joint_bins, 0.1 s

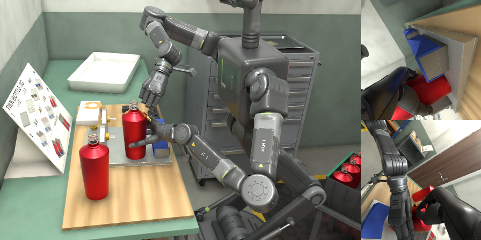R joints 114 24 -100 124 59 -48 42, 392 77 202, 35 6 -93, 29 94 17, 0, tips 15 41 124, 18 52 125, 6 44 69, -10 41 61, -22 40 55. L joints 26 47 -46 132 21 -33 -52, 451 74 98, 95 -13 -30, 14 99 3, 70, tips 16 -3 125, 22 -90 128, 5 -86 126, -13 -90 121, -27 -101 104. Torso joints 249. Base. Camera 554 1194 762, -21 -86 -46, -98 21 5

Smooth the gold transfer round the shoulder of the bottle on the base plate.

127 125 129 128 125 121 136 0 128 128 128 128 128 128 128 128 128 128 128 128 128 128 128 128 128 128 128 128 128 128 146 128 128 128 128 126 129 128 128 128 128 128 128 128 128 128 128 128 128 128
